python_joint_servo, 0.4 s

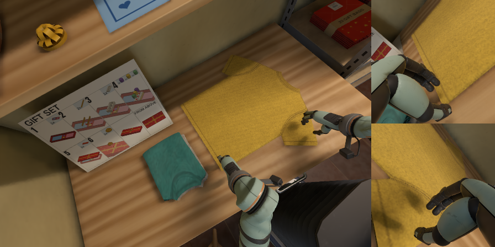R joints 14 13 -27 139 40 -136 86, 378 -140 41, 1 0 -100, 99 -11 1, 31, tips 13 17 104, 18 61 105, 3 61 105. L joints 24 21 -14 127 57 -125 68, 452 172 53, -2 0 -100, -99 11 2, 31, tips 13 -17 104, 18 -61 105, 4 -61 105. Torso joints 216. Base. Camera 436 245 655, 38 -9 -92, -61 -77 -17
right.servo_j([0.239, 0.220, -0.472, 2.420, 0.702, -2.376, 1.495])
right.gripper.move(0.031)
right.move_thumb(0.013, 0.017, 0.104)
right.move_index(0.018, 0.061, 0.105)
right.move_middle(0.003, 0.061, 0.105)
left.servo_j([0.419, 0.365, -0.248, 2.222, 0.995, -2.174, 1.187])
left.gripper.move(0.031)
left.move_thumb(0.013, -0.017, 0.104)
left.move_index(0.018, -0.061, 0.105)
left.move_middle(0.004, -0.061, 0.105)
torso.move(0.216)
base.move(0.000, 0.000, 0.000)

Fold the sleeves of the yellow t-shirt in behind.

right.servo_j([0.185, 0.170, -0.562, 2.441, 0.602, -2.412, 1.553])
right.gripper.move(0.023)
right.move_thumb(0.013, 0.019, 0.104)
right.move_index(0.018, 0.060, 0.105)
right.move_middle(0.004, 0.059, 0.106)
left.servo_j([0.444, 0.405, -0.259, 2.107, 0.936, -1.986, 1.060])
left.gripper.move(0.023)
left.move_thumb(0.013, -0.019, 0.104)
left.move_index(0.018, -0.060, 0.105)
left.move_middle(0.004, -0.059, 0.105)
